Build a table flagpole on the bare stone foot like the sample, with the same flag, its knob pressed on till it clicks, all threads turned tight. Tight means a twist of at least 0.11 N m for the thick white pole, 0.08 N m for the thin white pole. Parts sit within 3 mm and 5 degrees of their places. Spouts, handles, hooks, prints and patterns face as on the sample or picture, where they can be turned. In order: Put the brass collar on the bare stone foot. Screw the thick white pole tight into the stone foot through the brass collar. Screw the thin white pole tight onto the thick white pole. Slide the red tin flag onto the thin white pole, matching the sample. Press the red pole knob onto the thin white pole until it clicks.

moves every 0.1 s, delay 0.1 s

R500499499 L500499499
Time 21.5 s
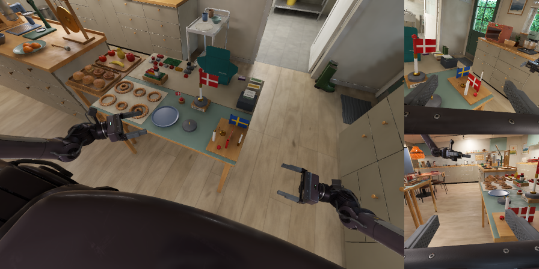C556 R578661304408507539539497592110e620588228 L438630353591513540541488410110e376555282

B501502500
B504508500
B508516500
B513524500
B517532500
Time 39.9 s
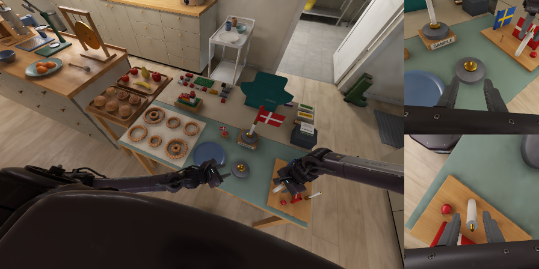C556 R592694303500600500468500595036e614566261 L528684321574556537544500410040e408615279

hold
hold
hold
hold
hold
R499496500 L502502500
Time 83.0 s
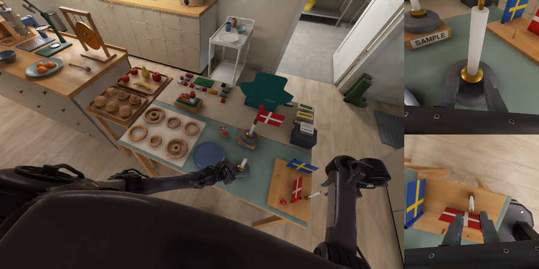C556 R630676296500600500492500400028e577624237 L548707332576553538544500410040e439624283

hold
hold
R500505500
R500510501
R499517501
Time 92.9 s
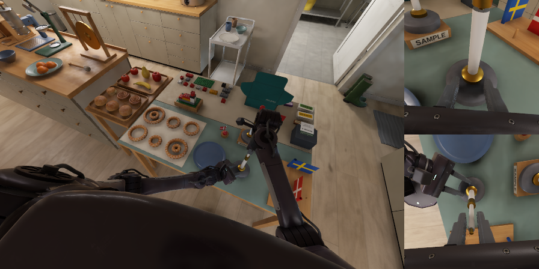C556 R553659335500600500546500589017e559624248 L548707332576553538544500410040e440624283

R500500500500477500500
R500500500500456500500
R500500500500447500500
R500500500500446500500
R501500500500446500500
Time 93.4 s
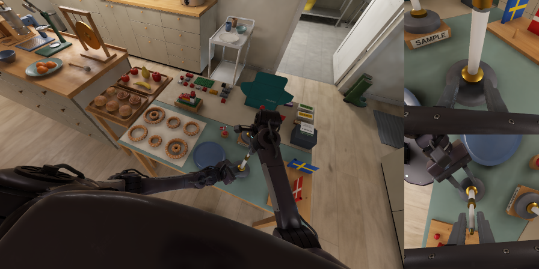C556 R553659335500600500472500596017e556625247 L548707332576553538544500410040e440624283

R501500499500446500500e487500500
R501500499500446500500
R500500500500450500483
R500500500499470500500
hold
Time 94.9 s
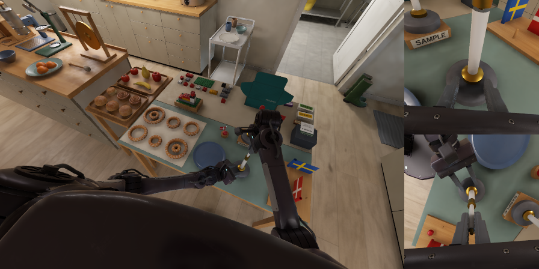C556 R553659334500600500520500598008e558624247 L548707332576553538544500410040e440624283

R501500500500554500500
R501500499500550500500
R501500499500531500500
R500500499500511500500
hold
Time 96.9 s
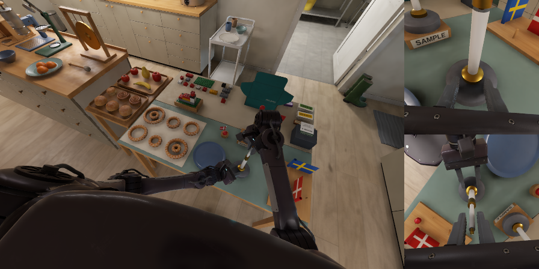C556 R553659335500600500444500583017e553625246 L548707332576553538544500410040e440624283

R500500500500450500483
R500500499500470500500
R501500499
R501500500500499500500
R501500500500503500500
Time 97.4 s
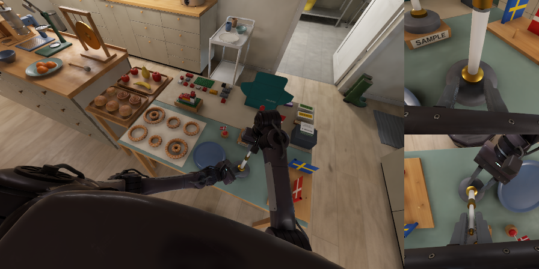C556 R553659334500600500408500538008e551625247 L548707332576553538544500410040e440624283

R501500500500523500500
R501500500500544500500e504499501
R501500500500553500500
R501500500500554500500
R501500500500554500500
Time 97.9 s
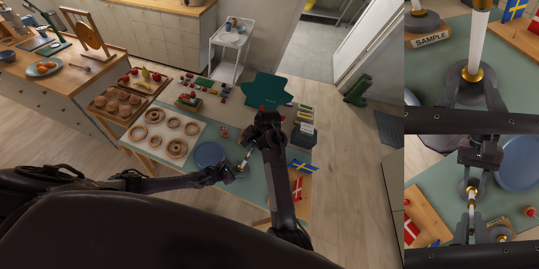C556 R553659334500600500450500587008e554625246 L548707332576553538544500410040e440624283

R501500500500554500500
R501500500500554500500
R501500500500554500500
R501500499500555500500
R501500499500550500500
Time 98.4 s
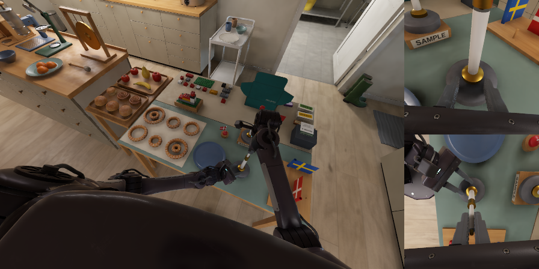C556 R553659335500600500550500587008e559624248 L548707332576553538544500410040e440624283

R501500499500531500500
hold
hold
hold
R501500499500500500510
R501500499500500500509
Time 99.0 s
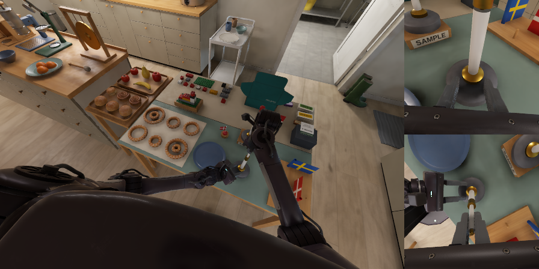C556 R553659334500600500579500562008e561623249 L548707332576553538544500410040e440624283

hold
hold
hold
hold
R500500500500487500500
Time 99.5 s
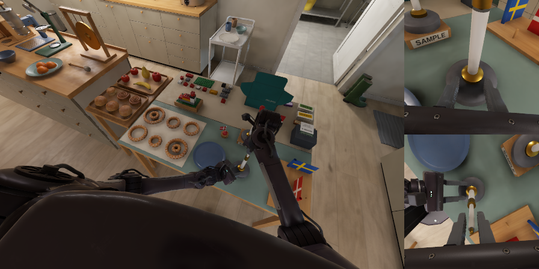C556 R553659334500600500579500561017e561623249 L548707332576553538544500410040e440624283

R500500500500465500500
R500500500500450500500
R500500500500446500500
R501500500500446500500
R500500500500446500500
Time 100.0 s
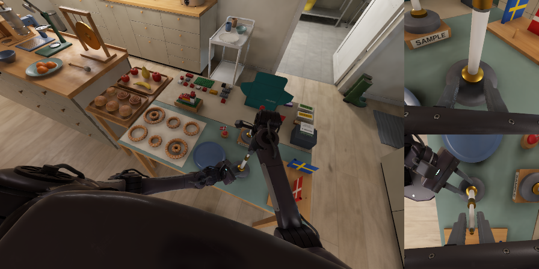C556 R553659335500600500503500600017e557624247 L548707332576553538544500410040e440624283

R500500500500446500500
R501500500500446500500
R501500499500446500500
R500500499500446500500
R500500500500458500483
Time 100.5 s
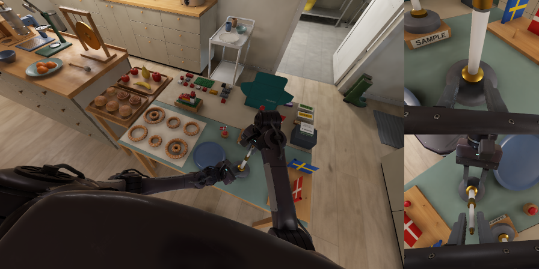C556 R553659334500600500415500553017e552625246 L548707332576553538544500410040e440624283

R501500500500481500500
hold
R501500500500500500500
R501500500500512500500
R501500500500535500500
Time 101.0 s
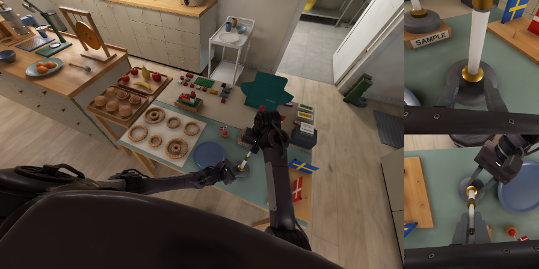C556 R553659335500600500408500540008e551625247 L548707332576553538544500410040e440624283

R501500500500550500500
R501500500500554500500
R500500500500554500500
R501500500500554500500
R501500499500554500500
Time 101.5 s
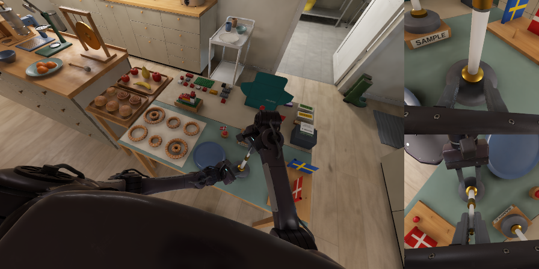C556 R553659335500600500479500598008e556625247 L548707332576553538544500410040e440624283

R501500499500554500500
R501500500500554500500e506498504
R500500500500554500500
R501500499500542500500
R501500499500520500500
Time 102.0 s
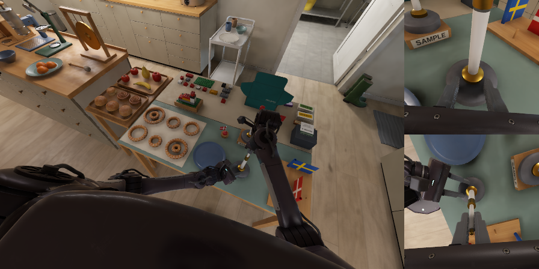C556 R553659335500600500576500565008e560623249 L548707332576553538544500410040e440624283

hold
hold
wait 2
R500500499500500500510
R501500499500500500509
hold
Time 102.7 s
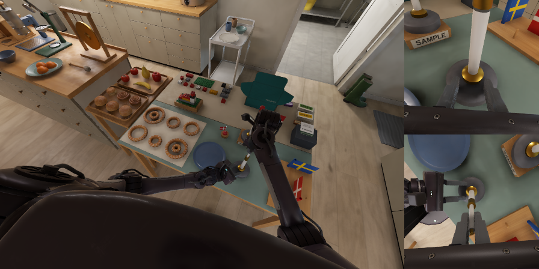C556 R553659334500600500579500562009e561623249 L548707332576553538544500410040e440624283

hold
R500500500500487500500
R500500500500465500500
R500500500500451500500
R500500500500446500500
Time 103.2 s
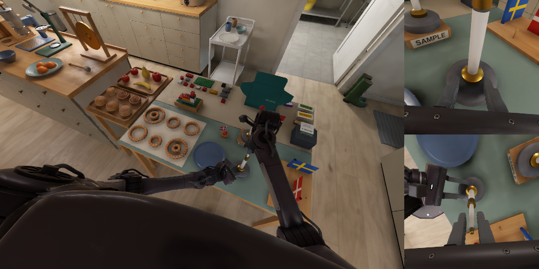C556 R553660334500600500544500590017e559624248 L548707332576553538544500410040e440624283

R500500500500446500500
R500500500500446500500
R501500500500446500500
R501500500500446500500
R501500500499446500500
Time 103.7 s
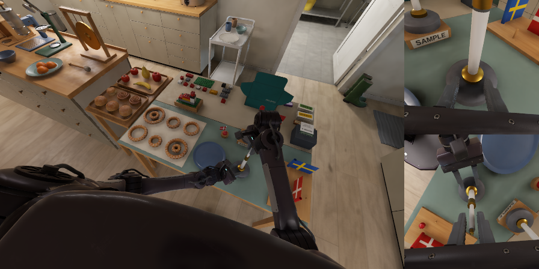C556 R553659335500600500453500588017e554625246 L548707332576553538544500410040e440624283

R501500500499446500500
R500500500500459500483
R500501499500481500500
hold
hold
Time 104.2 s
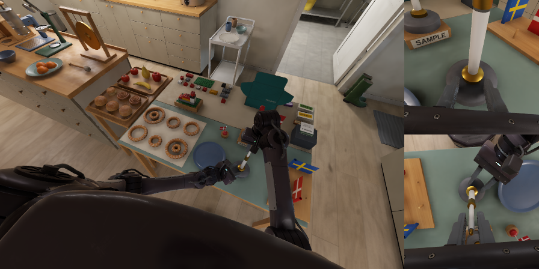C556 R553660334501600500407501538017e551625247 L548707332576553538544500410040e440624283

R501499500500512500500
R501499500500534500500
R501499500500550500500
R501499500500554500500
R501500500500554500500
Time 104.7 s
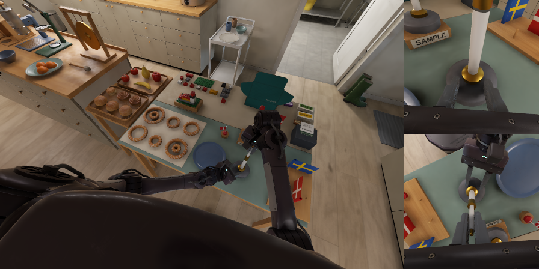C556 R553660334500600500450500587008e554625246 L548707332576553538544500410040e440624283

R501500500500554499500
R501500500500554499500
R501500500500554500500
R501500499500554500500
R501500499500554499500e507498505
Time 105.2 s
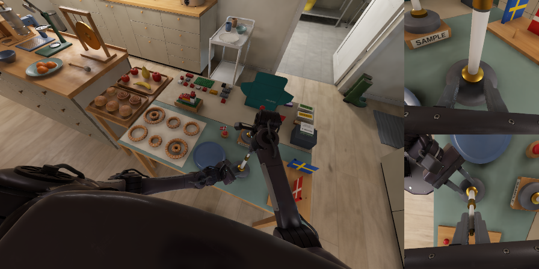C556 R553660335500600500540500592008e559624248 L548707332576553538544500410040e440624283

R501500499499554499500
R501500499500554500500
R501500499500542500500
R501500499499520500500
hold
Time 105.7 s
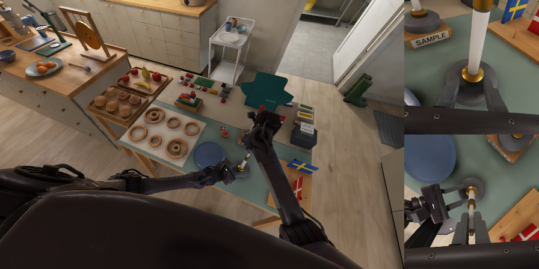C556 R553660335500600500597500526008e562622251 L548707332576553538544500410040e440624283

hold
R500500499500499500510
R501500499500499500509
hold
R501500499499500500500
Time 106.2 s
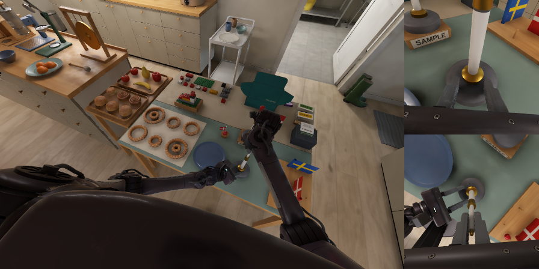C556 R553660334500600500597500525011e562622250 L548707332576553538544500410040e440624283

hold
R500499500
R500499500500496500500
R500500500500477500500
R500500500500456500500
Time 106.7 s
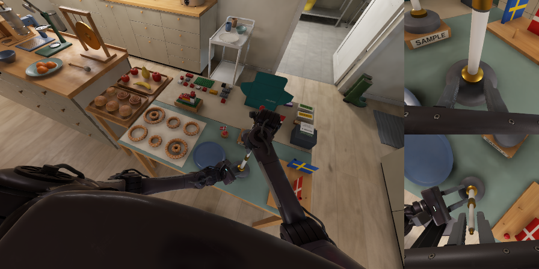C556 R553660334500600500595500532017e562623250 L548707332576553538544500410040e440624283

R500500500500447500500
R501500500500446500500
R500500500500446501500
R500500499500446501500
R501500500500446500500
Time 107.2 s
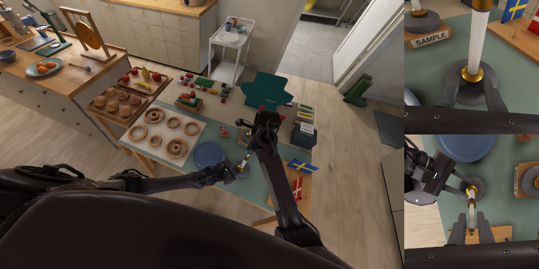C556 R553660335500600500524500597017e557624247 L548707332576553538544500410040e440624283

R501500500500446500500
R500500500500446501500
R500500500500446501500
R501500499500446500500
R500500499500450500483
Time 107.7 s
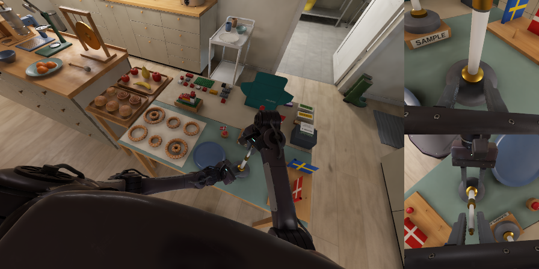C556 R553660334500600500421500561017e552625246 L548707332576553538544500410040e440624283

R500500500500470500500
hold
R501500500500499500500
R501500500500503500500
R501500500500523500500
